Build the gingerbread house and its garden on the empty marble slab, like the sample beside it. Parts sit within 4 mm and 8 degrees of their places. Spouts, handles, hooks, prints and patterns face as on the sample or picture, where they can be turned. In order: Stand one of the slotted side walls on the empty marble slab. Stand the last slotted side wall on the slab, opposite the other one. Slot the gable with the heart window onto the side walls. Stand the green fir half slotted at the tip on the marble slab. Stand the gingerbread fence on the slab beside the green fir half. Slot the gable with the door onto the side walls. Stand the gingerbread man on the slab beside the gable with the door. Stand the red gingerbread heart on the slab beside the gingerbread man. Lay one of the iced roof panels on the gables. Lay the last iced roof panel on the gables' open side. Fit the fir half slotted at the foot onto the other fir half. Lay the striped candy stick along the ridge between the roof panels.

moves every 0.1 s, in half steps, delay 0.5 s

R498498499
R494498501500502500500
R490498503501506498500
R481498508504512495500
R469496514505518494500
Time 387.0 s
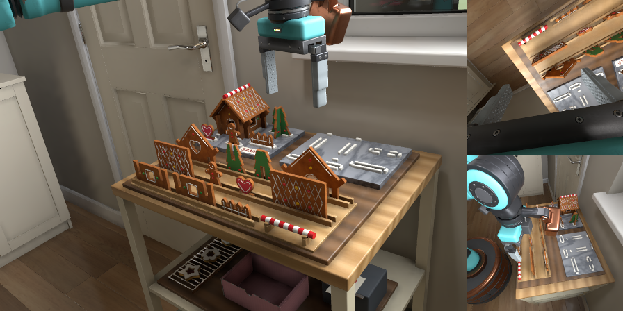C525 R518558420500600500444500583110

R457496520506526489500
R448496525505532486500
R444498527505536486500
R441498528505538486500
R441498528507538485500
R439498527505538484500
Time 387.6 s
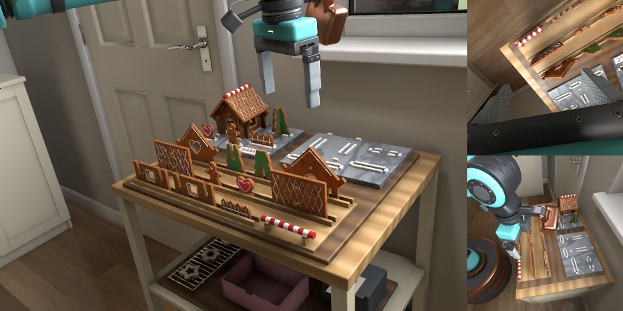C525 R515558421502600501450500587110

R439496527502538484500
R441496525502538484460
R441498525501538486460
R441500525499538484460
R441512525499538484460
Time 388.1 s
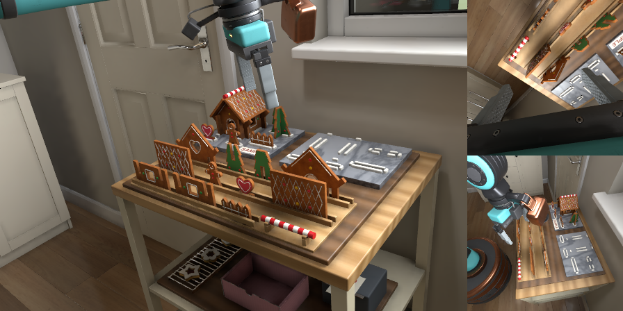C525 R501558428515599503480500598110

R441526525498538483474
R440548522497538485500
R440570522495538486500
R441590521495536486500
R444598520495536486500
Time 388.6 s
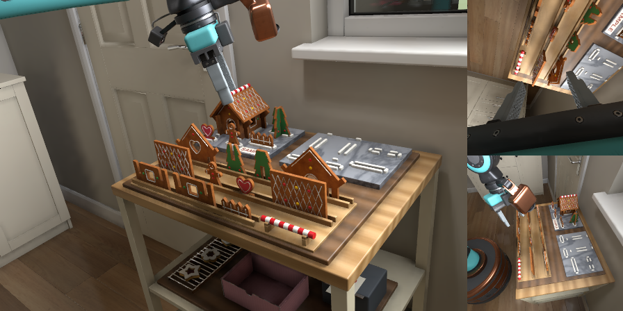C525 R488558434528596497511500599048

R447600517496534489500
R449598517494532491500
R453588515494528491500
R460574512493524492500
R468552508496518495500
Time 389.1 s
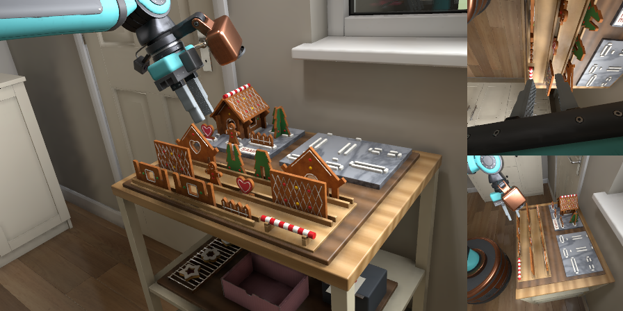C525 R474573440537591484540500592032

R479534504497512498500
R489518501
R496506499500504500500
hold
hold
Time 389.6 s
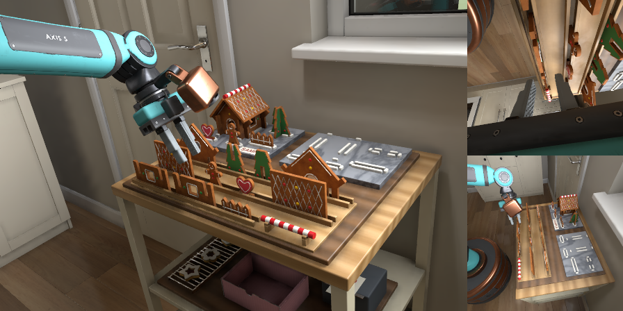C525 R464594444539587470560500580032

hold
hold
hold
R500496497
hold
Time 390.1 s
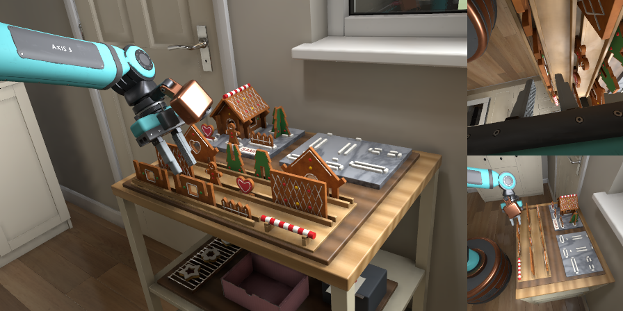C525 R461597445539587468564500577032

R498496496
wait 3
R500506500
R498518499
R498532499
R498540499500498500500
R498536499
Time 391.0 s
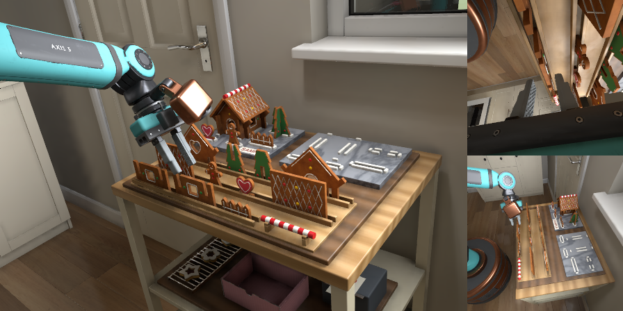C525 R461597445538587468564500577032

R498524499
R498510499
hold
hold
R500498497500500500475
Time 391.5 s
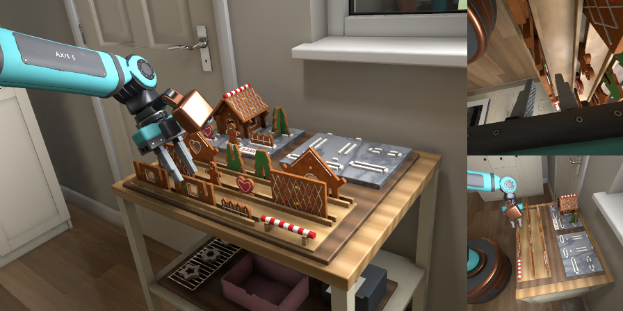C525 R461603445539587468564500577032

hold
hold
hold
R500496497
R500486497
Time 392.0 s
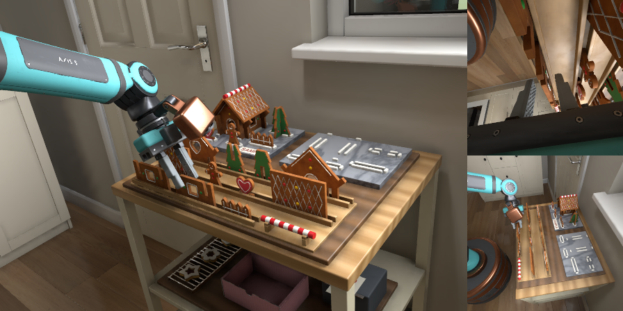C525 R461606445539587468563500577032

R501472498
R510460503500496500500
R524450508500488500500
R543442516501478498500
R561432519501472498500
R575426524500464500500
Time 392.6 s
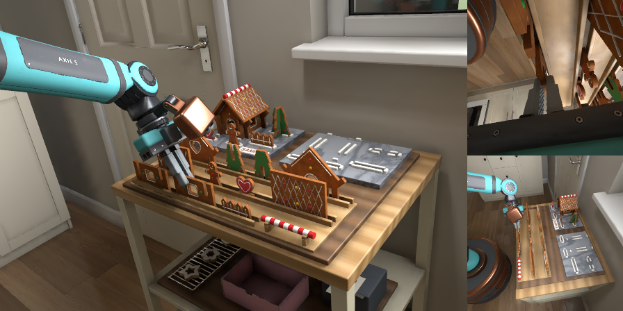C525 R461605445539587468563500577006

R584428529500460500500
R590442531501456498500
R591458532501456498500
R591476532501454498500
R591488532501454498500
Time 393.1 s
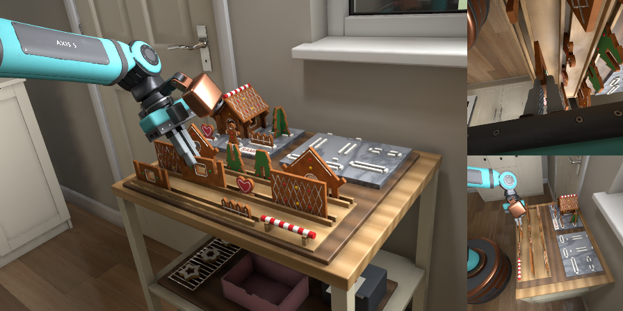C525 R468594447542587473554500584006

R590494531501456498500
R590498531501456498500
R588498533501456498500
R588500533501454498500
R588502533501454498500
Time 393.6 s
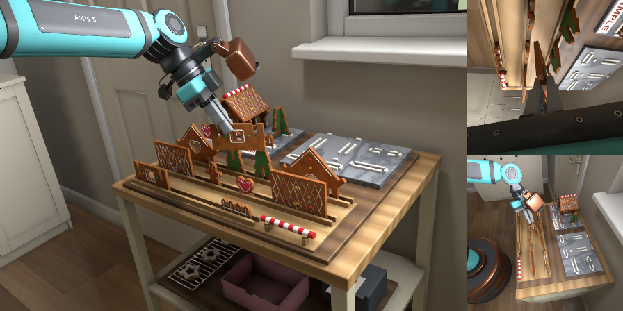C525 R489582455548587488522501597006

R588508533501456498500
R587518534501456498500
R586530533501456498500
R586538533501456498500
R585544530501456498500
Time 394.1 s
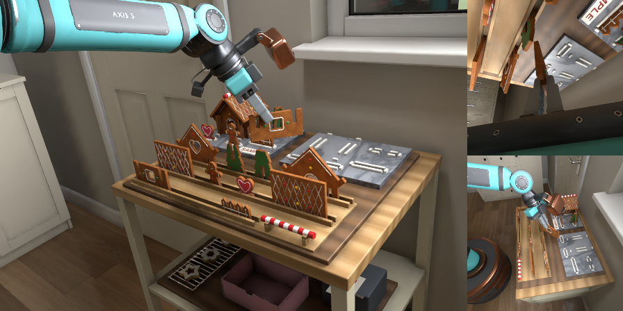C525 R512582463549587508483501599006

R585544530503456500500
R581544529502456501500
R572538525500462500500
R557532521501470498500
R539520515501478498500
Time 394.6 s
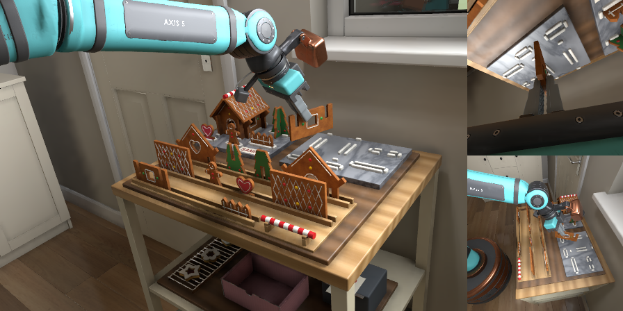C525 R531587470544587523452501588006

R524510508501486498500
R510504503
hold
hold
hold
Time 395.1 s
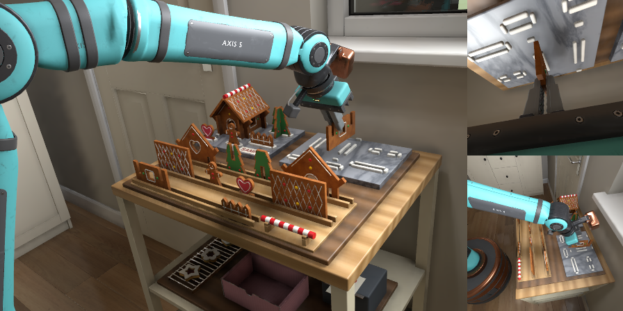C525 R549598477534587536427500568006

hold
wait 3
R497504500
R497510500500498500500
R497516500
R498516499
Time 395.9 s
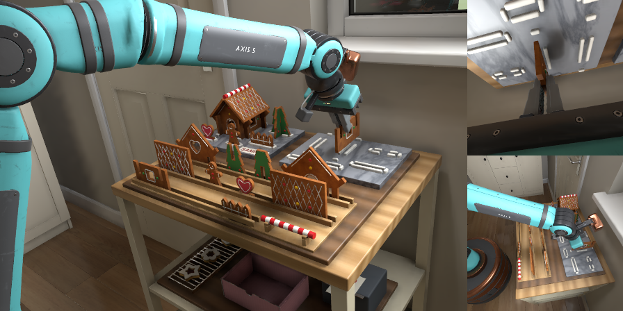C525 R552599478532586538423500564006

R498514499
R498510499
R498506499
hold
hold
R500498500500500500525
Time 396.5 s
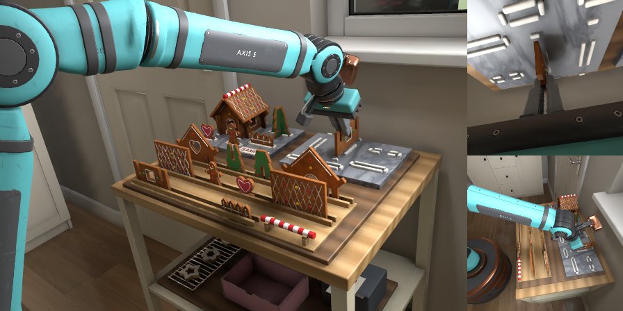C525 R552603479532587539422500563006

hold
hold
hold
R498494499
R498486499
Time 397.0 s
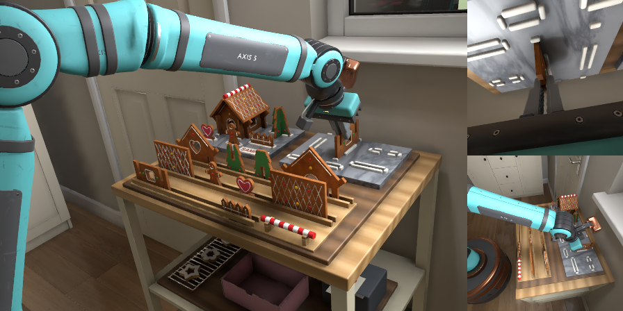C525 R552604478532587539422500563006

R497472498
R491448498500504500500
R482428497500508500500
R461412495500514500500
R442408493500522500500
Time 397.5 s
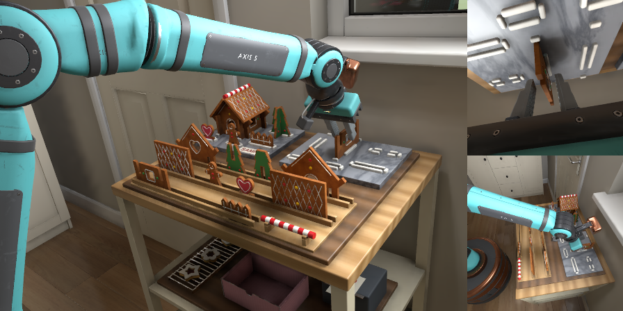C525 R552604479532587539422500563031

R422418490500530500500
R407436489500536500500
R397460489500540500500
R393480488500542500500
R391494487500542500500
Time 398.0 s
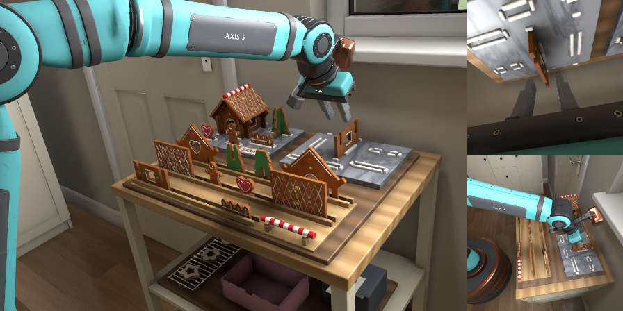C525 R547590478534587537426500568031

R390498486500542500500
R390498486500542500500
R390498486500542503500
R390498486500542503500
R390498486500544500500
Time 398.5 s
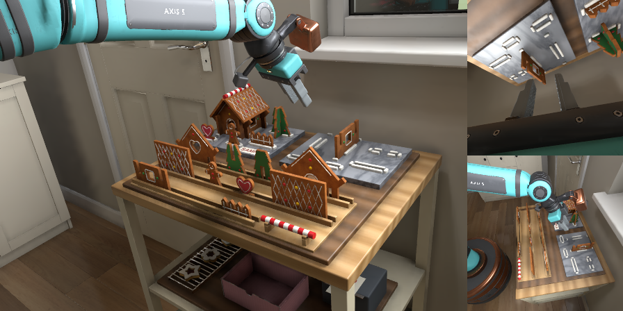C525 R525579476544587525450500587031

R387498486500544500500
R389500488500542500500
R390508486499542502500
R388514485499542502500
R387528486499542502500
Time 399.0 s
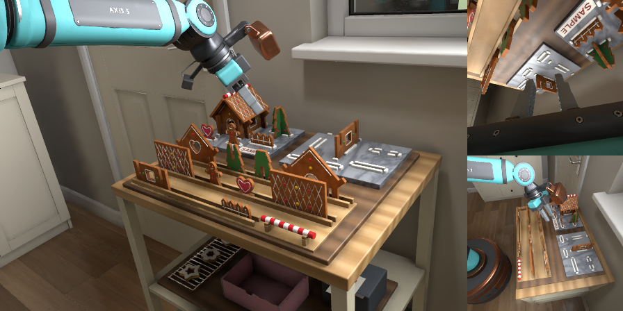C525 R500579473549587509482500598031

R387536486500542503500
R387542486500544503500
R387546486500544503500
R389546488499542502500
R394544487499538502500
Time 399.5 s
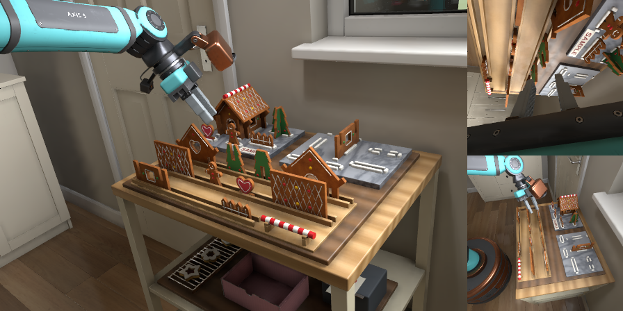C525 R474581471550586492516500599031

R410536489500532503500
R427530490500526503500
R449520494500520503500
R466514494499514504500
R484506498
